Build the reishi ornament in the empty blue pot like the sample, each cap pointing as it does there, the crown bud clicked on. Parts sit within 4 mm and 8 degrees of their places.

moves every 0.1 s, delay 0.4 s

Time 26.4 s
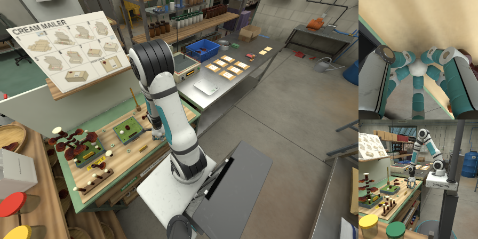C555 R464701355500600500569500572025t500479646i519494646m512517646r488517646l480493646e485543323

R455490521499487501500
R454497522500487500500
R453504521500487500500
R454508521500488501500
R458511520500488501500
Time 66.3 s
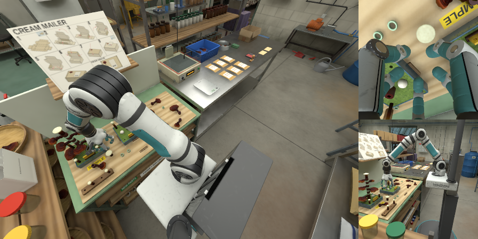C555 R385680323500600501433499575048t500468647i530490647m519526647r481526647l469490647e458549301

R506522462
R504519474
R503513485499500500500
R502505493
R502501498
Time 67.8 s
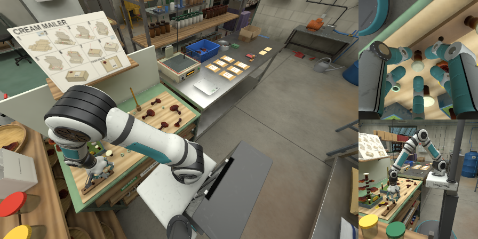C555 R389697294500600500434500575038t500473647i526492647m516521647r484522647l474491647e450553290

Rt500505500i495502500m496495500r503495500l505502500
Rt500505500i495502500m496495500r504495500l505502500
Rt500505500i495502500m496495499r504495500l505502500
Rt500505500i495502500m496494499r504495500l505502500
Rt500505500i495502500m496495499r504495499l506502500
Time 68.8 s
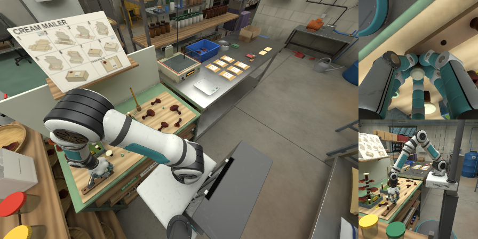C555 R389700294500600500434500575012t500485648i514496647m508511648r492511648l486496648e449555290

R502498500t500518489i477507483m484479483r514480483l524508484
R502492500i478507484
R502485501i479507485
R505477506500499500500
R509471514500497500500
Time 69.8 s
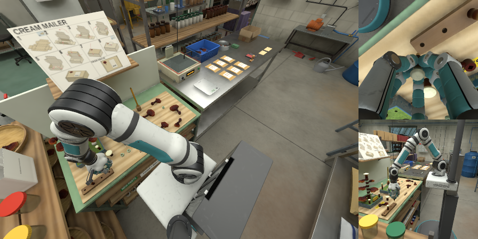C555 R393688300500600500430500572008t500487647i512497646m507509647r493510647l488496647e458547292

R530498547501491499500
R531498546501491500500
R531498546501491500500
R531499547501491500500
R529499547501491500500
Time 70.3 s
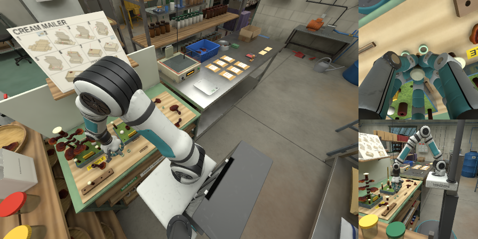C555 R408685325500600499419501559008t500487647i512497646m507509647r493510647l488496647e467543302

R526500549500491499500
R521501550500491499500
R512504548501492500500
R504505543501493500500
R500505531
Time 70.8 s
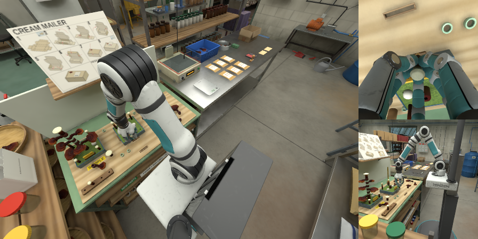C555 R423685350500600499410500544008t500487647i512497646m507509647r493510647l488496647e474542312

R498503519501498500500
R499501508
R500499502
hold
hold
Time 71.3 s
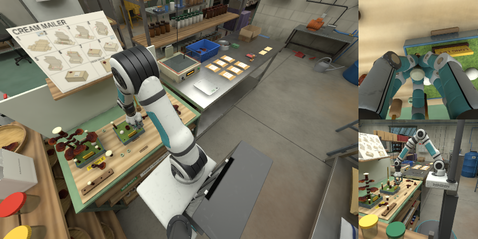C555 R426687369500600499406501535008t500487647i512497646m507509647r493510647l488496647e473547322

R500502500501500500500
R500505500
R500507500501500500500i478506485m485480484
R501508500
R501508499r513480485
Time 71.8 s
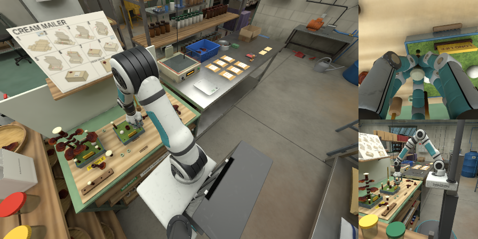C555 R426688370500600500406500535008t500487647i512497646m507509647r493510647l488496647e472548323

R501507499
R501507500
R501506500
R501504500
hold
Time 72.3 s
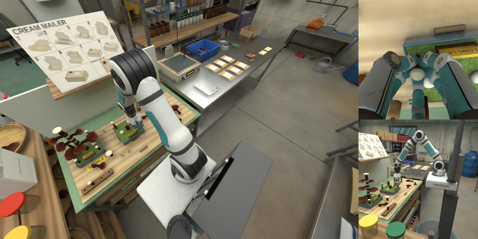C555 R425692370501600501406500535008t500487647i512496646m507509647r493510647l488496647e470550324

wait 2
Rt500509495i488503493m492490493r507489493l512504493
R501500500t500499500i499500500m500499500r500499500l501500500
Ri501500500m500501500r500501500l499500500
Rm500501500r500501500
Rt500500499i500500499m500501499r500501499l500500499
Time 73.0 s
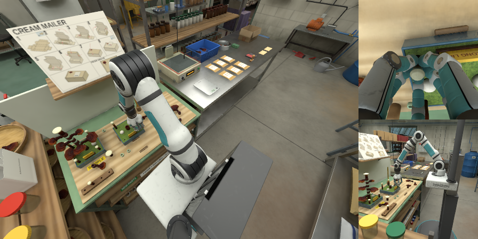C555 R425694370501600501406500535008t500486647i512496646m507509647r493510647l487496647e469551325

Rt500499499i501500499r499501499l499500499
Rt500495499i504498499m503504499r497504499l496499499
Rt500491499i508497499m507509499r494508499l492497499
Rt500491500i510497500m507510499r494508500l491497500
Rt500495500i507498501m505507500
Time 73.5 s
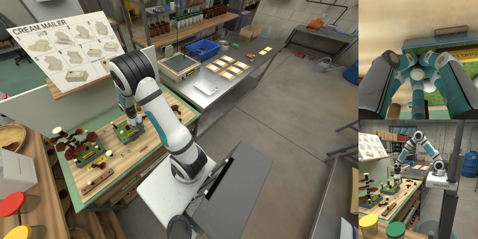C555 R425694370501600501406500535013t500484647i514496647m508511648r492512648l485495647e469551325

hold
Rl499500500
R501493500
R501485499t500498500i502499500m501501500r499501500l498499500
R499476495t500495500i506498500m503504500r497504500l495498500
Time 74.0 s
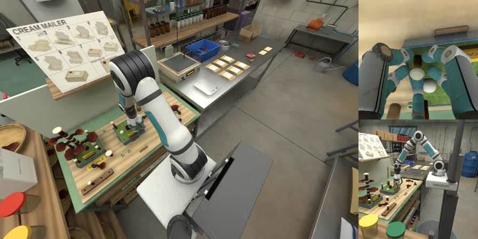C555 R425695370501600501406500535033t500475646i523493646m514520646r486520647l477492647e469551325

R494471490t500493500i507497500m504505500r496505500l494498500
R485471478
R477474467i503499500l497499500
R472481458
R471487454
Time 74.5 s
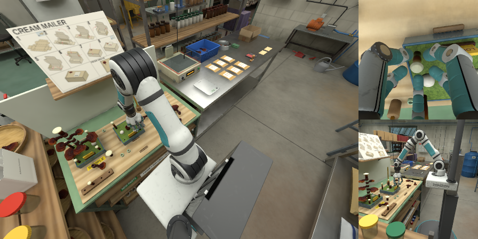C555 R425687368500600501406500535039t500472646i526492647m516522646r484522647l473491647e473546320

R471494453
R471497452
R473499451
R474500450499500501500
R476501449
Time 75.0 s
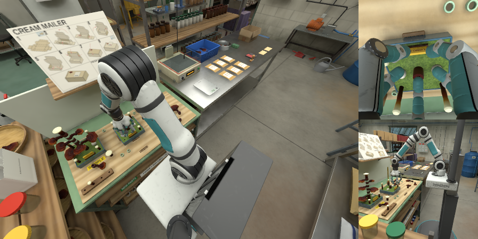C555 R411677349501600502406500535048t500468646i530490647m519526647r481525647l470490647e471542308

R478502449
R479503448
R480504448
R478506449
R477509450498500500500
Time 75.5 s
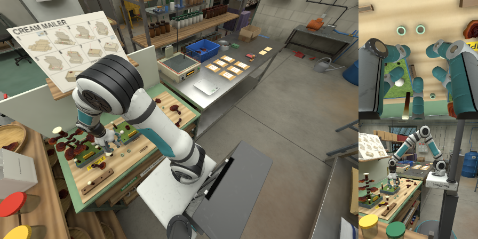C555 R396677322501600502406500535048t500468646i530490647m519526647r481526647l470490647e465544298

R474512452
R473515456
R474519461
R478522468
R485518478
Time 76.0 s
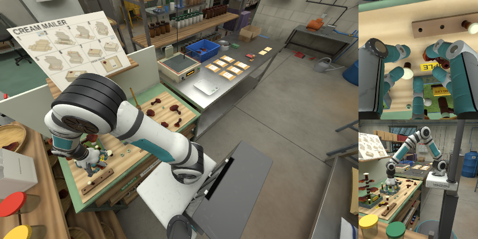C555 R383681295501600501406501535048t500468646i530490647m519526647r481526647l470490647e455549288

R492512488
R497505495
hold
hold
hold
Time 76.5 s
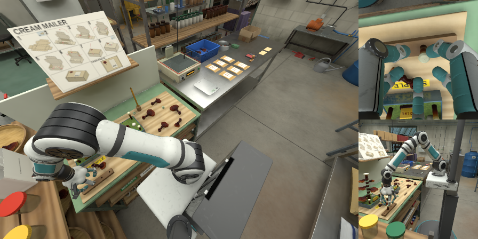C555 R371691278501600500406501535048t500468646i530490647m519526647r481526647l470490647e445559282

hold
R501502501t500501500i498501500m499499500r502498500l502501500
R501506501500500501500t500504500i495502500m497496500r504495500l505502500
R502512501
R502515500t500504500i495501500m497496500r503495499l505501500
R501513500t500504501i495501500m497496500r504495500l505501500
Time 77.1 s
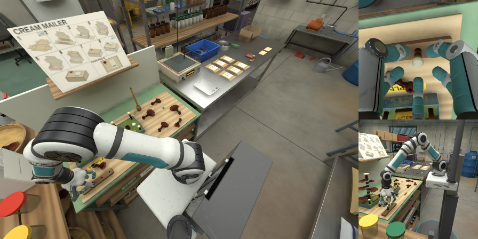C555 R370693277501600500406501535047t500468646i530490647m519525647r482525647l470490647e444560282

R501508500t500504500i495501500m497496500r503495500l505501500
Rt500505500i495502500m497496500r503496500l505502500
Rt500505500i495502500m497496500r504495500l505502500
R502499500t500505500i495502500m497496500r504495500l505502500
Rt500505500i494502500m497496500r503495500l505502500
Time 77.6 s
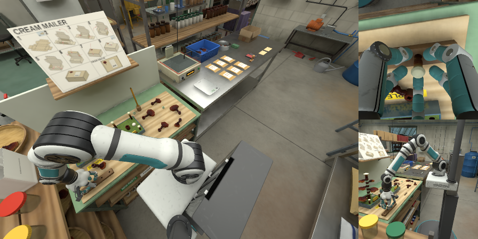C555 R370700277500600500406500535033t500474647i523492647m515520647r487518647l477492647e441563281

R501499500t500505500i494502500m497496500r504495500l506502500
Rt500505500i494502500m497496500r504495500l506502500
Rt500505500i494502500m497495500r504495500l506502500
Rt500505500i498501499m496495500r501498499l506502499
Rt500500499m496495499l502500499
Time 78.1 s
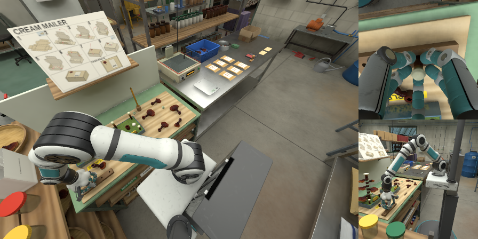C555 R370700277500600500406500535018t500482647i516495647m511514647r491512647l484495647e441563281

Rt500504497i492503495m496495496r505492495l507502496
Rt500510494i483505491m492489491r511485490l515505491
Rt500516491i476508485m488483486r516480484l522508485
R501498500t500517491i475508484m487482485r516479483l524509484
R501493500l523508484
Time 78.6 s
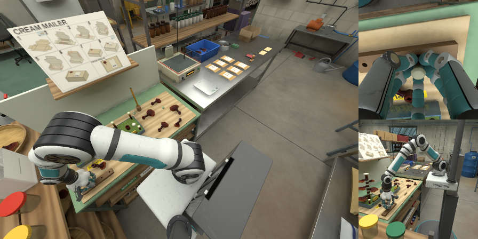C555 R370700277500600500406500535011t500484647i514495648m508510648r492510648l487496648e441563281

R502487501
R504478505
R506472512500499500500
R511471524500497500500
R516473535500496500500
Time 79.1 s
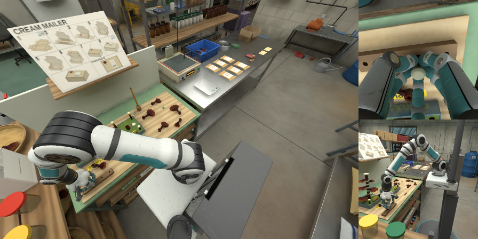C555 R370698277500600500406500535009t500486646i513496647m507510646r494509648l489497647e442562282

R520476542500496500500
R520480544500497500500
R521486545500496500500
R521491546501496499500
R521496547501496499500
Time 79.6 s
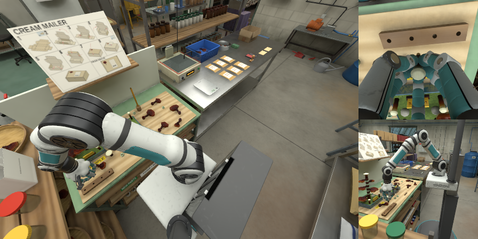C555 R376684291499600500405500530009t500486646i513496647m507510646r494509648l489497647e452552288

R521500547500496500500
R521503548500496500500
R522506547501496500500
R521509546501496500500
R521510545501497499500
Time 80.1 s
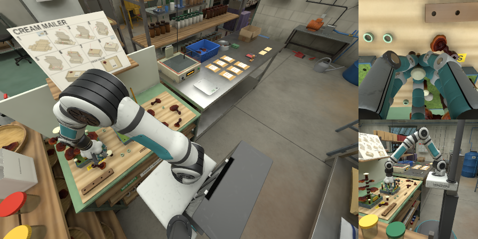C555 R387680316500600499403500523009t500486646i513496647m507510646r494509648l489497647e459547298

R519510541501497499500
R516509536500497500500
R512507525
R508504515
R504501507t500516490m488481485
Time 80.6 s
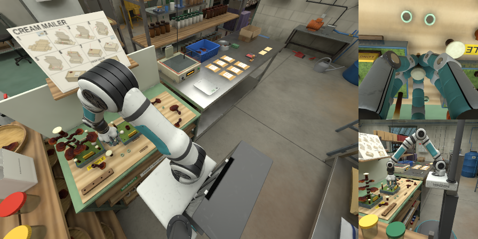C555 R398685340501600500401501516009t500486646i513496647m507510646r494509648l489497647e461549309

R502500502501500500500
hold
hold
R501501500
R502504500
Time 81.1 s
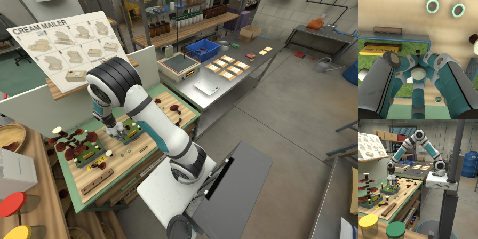C555 R401688348500600500401500515009t500487646i513496647m507510646r494509648l489497647e461550313

R502507500
R501507500
R501507501
R501507500
R501507500
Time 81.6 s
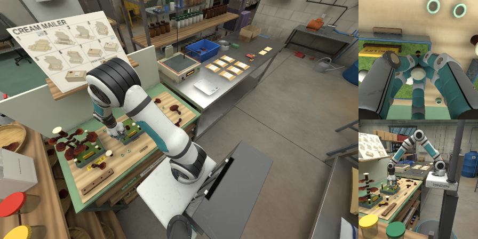C555 R402690348501600500401501515009t500487646i513496647m507510646r494509648l489497647e460551314

R501505500
R502503500
hold
R501499500
hold
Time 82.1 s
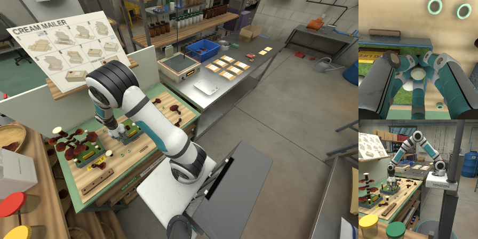C555 R401694348501600500401501515009t500487646i513496647m507510646r494509648l489497647e458553315

Rt500512493i481505488m490485489r512484488l518505488
R501500500t500504498i493502497m497495497r504494497l506502497
Rt500499500i501500500m500501500r500501500l499500500
R502500500
Rt500499499m500500499r500500499
Ri500500499m500500499r500500499l500500499
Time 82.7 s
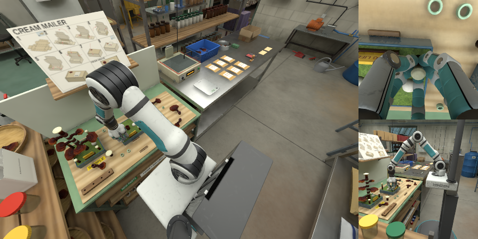C555 R401694348500600500401500515009t500486646i513496648m507510647r494509648l488496647e458553315

R501499500t500497499i502499499m502502499r498502499l498499499
Rt500493500i507498499m504505500r495507499l492497499
Rt500490501i511496499m506508500r492511499l489496500
Ri508497499r494508499
Rt500497500i504498500r496505500l495498500
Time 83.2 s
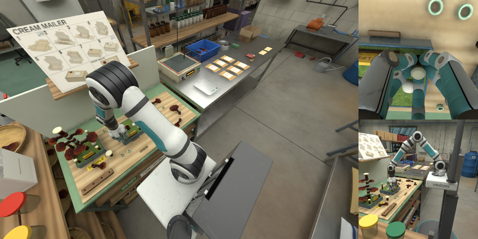C555 R401694348500600500401500515013t500484646i515495648m509512647r492511648l486496647e458553315

R501498500i501500500
R501493500
R502486501t500498500i502500500m501502500r499502500l498499500
R504474503501500500500t500495500i505498500m503505500r497504500l495498500
R507465507502500501500t500493500i506498500m504506500r496505500l493498500
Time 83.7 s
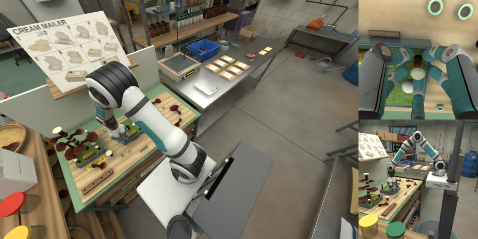C555 R401694348501600500401500515034t500475647i524492646m514520646r485520646l476492647e458553315

R514461517503500503500t500495500
R522461527504501504500l497499500
R526464534504501505500
R526469537505501505500
R525471540505501505500
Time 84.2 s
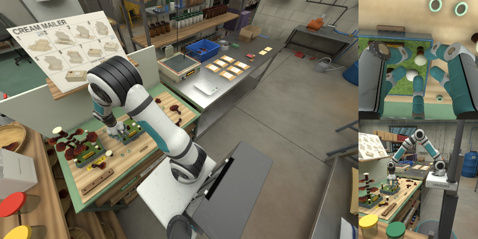C555 R403682350499600502401499515044t500469646i528491646m517524646r482524646l472491646e467546312

R523472542505501505500
R520472543505502505500
R515472545506502505500
R507473546506501505500
R501474547506501505500
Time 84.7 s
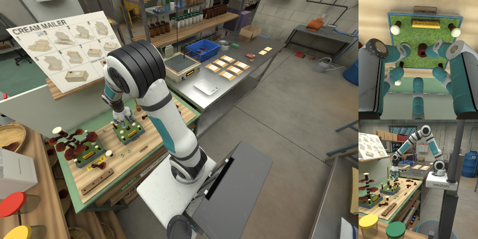C555 R415665370490599511402488516048t500468646i530490646m519526647r481526647l470490646e482538311

R496475548506501505500
R494475548506501505500
R492478548505501505500
R491482547505501505500
R490493543505501505500
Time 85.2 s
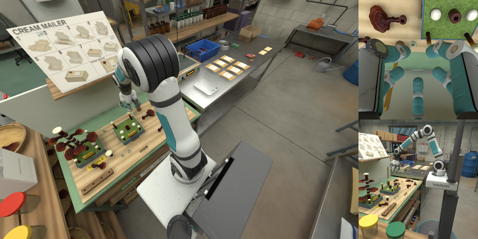C555 R419651395481596521404477516048t500468646i530490646m519526647r481526647l470490646e487538315

R490503538505501504500
R491508527
R494507515
R498503506501500501500
hold
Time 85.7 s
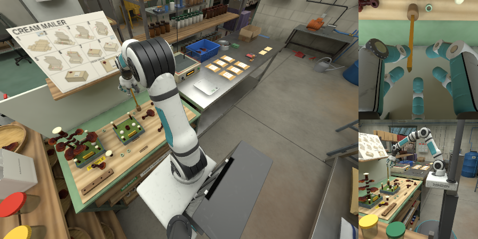C555 R414643420473592529407468515048t500468646i530490646m519526647r481526647l470490646e483545325

hold
hold
R501503499t500501500i499500500m499499500r501499500l501500500
R501506499t500505500i496501500m497496500r503496500l504501500
R501512499500501500500
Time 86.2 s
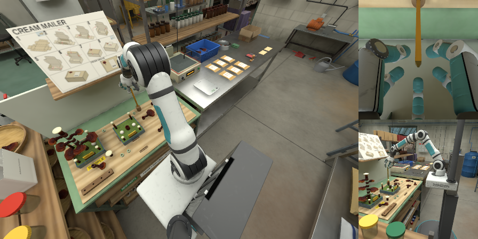C555 R412645426472591531407466515048t500468646i530490646m519526647r481526647l470490646e481547329

R501515500t500505500i496501500m497496500r503496500l504502500
R501513500t500505500i496502500m497496500r503496500l504502500
R501509499t500505500i496502500m497496500r503496500l504502500
Rt500505500i495502500m497496500r503496500l504501500
Rt500505500i495501500m497496500r503496500l505501500
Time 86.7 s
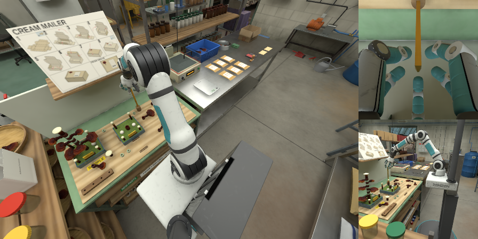C555 R412649426472591531407466516040t500472646i527491646m516523647r483523647l473491646e480548330

Rt500505500i495501500m497496500r503496500l505501500
R501499500t500505500i495501500m497496500r503496500l505501500
Rt500505500i495502500m497495500r503496500l505502500
Rt500505500i495502500m497495500r503496500l505502500
Rt500505500i495502500m497495500r503495500l505502500
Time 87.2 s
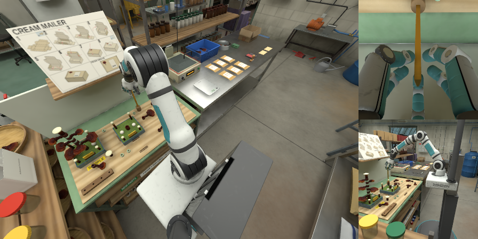C555 R412653426472591531407466516026t500480646i521493647m512518647r487517647l478493647e480549331

Rt500505500i495502500m497495500r504495500l505502500
Rt500505500i494502500m496495500r504495500l505502500
Rt500499500i494502500m499499500r501499499l505502500
Rt500499499i498500499l506502499
Rt500501499i497501498m498497498r502497497l503501499
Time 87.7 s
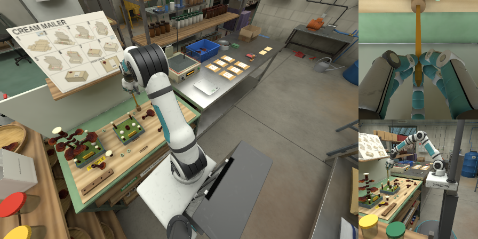C555 R412653426472591531407466516012t500487647i514495647m508511647r491512647l485495647e480549331

Rt500507498i492503496m495492496r507491496l506502496
Rt500509496i488504493m492489493r509488493l510503493
hold
hold
Rt500508496r509488492
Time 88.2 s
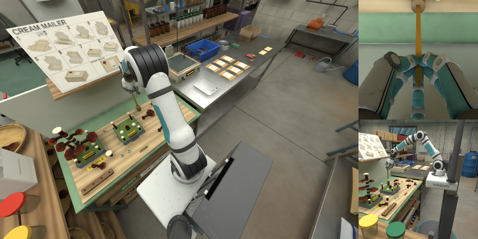C555 R412653426472591531407466516011t500487647i512496648m508510648r491512648l489497648e480549331

hold
R501495499m492490493
R501491499m492489493r509487492l510503494
R501482500t500509495
R501475500i489505493m492489492r510487491l511503494
R502470499t500510494i487505492m491488491r511486489l512504493
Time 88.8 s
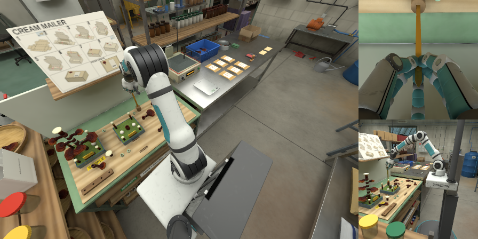C555 R412653426472591531407466516008t500489647i510496647m507509648r492511648l489497647e480549331

R501468498r511485489
R502470492
R504474484499500499500l511504493
R507476472497500498500
R509475463496500497500
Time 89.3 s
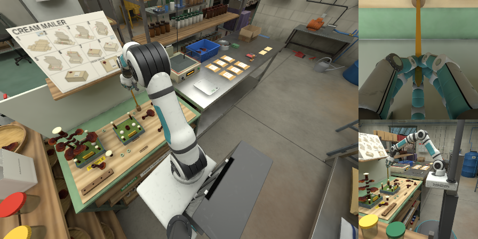C555 R412642426472591531407466516007t500489647i510496647m507509648r492511648l489497647e482546327

R511478456496500496500
R511484452495500496500
R508492450495500496500
R504497451495500496500
R496502455496500496500
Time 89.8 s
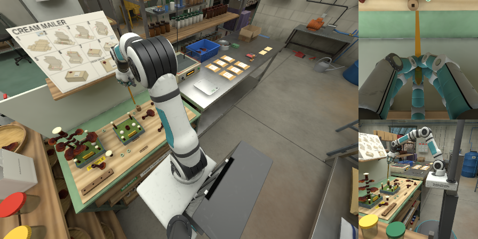C555 R415628413475593528406470517007t500489647i510496647m507509647r492510648l489496647e488538315

R487505461496500496500
R480509464496500496500
R476510467496499497500
R478509472496499497500
R482507478497500498500t500510494i488505493m490489491l510504494
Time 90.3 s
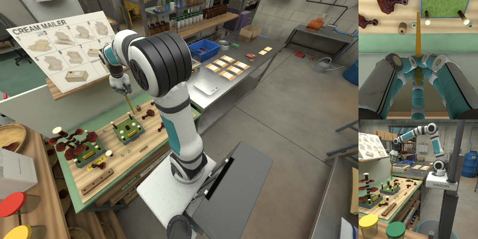C555 R415627388482596521404478520007t500489647i510496647m507509647r492510648l489496647e492534304

R488504485
R494502491499500500500
R498500496
hold
hold
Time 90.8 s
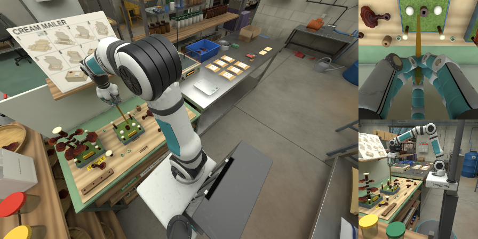C555 R404632372488598515403485520007t500489647i510496647m507509647r492510648l489496647e487535303

hold
R501501500500499500500
R501503501500498500500
R501505501500498500500
R501505500
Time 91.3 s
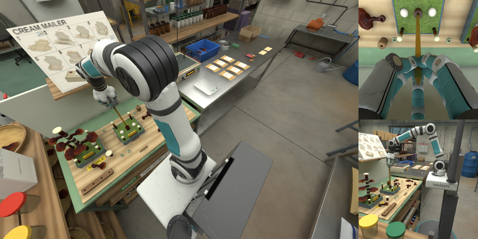C555 R402632371488598514403485520007t500489646i510496647m506509647r492510648l489496647e486535304

R501505500
R502505500r511485489l510503495
R503506500500500501500
R504507499
R504508499500500501500
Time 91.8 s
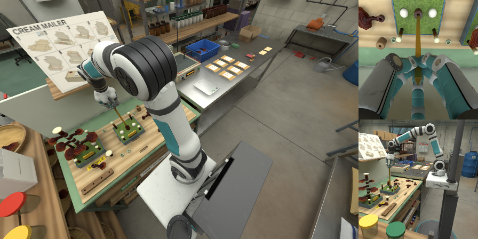C555 R402635371488598514403485518007t500489646i510496647m506509647r492510648l489496647e485536304

R503510500500500501500
R502514500
R502516500
R502516500
R502515500
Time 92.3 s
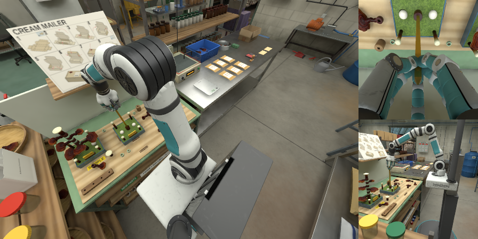C555 R403640371487598514403484518007t500489647i510496647m506509647r492510648l489496647e484536305

R502511500
R501507500
R501502500
hold
Rt499511494i489505493r512484488l509504494
